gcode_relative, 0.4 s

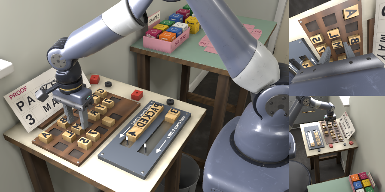R 554 174 47, -1 -1 -100, 100 -1 -1, 44. Base. Camera 37 655 607, 42 -71 -57, -86 -50 -1

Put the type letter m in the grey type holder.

G91 G1 X0.9 Y0.4 Z-3.3
